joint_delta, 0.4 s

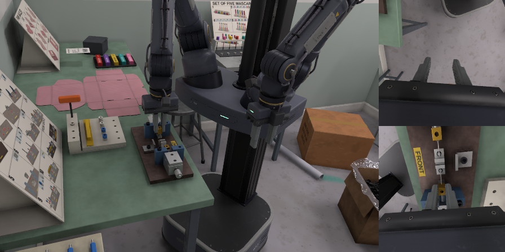R joints -30 45 -9 115 -24 31 -17, 383 -60 65, 0 0 -100, 88 -48 0, 13. L joints 28 8 20 131 -34 43 -96, 307 274 146, 0 0 -100, -92 40 0, 44. Torso joints 538. Base. Camera 1020 579 633, -67 -53 -52, -66 75 7

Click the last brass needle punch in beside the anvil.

R500525493500493475506487 B500500500
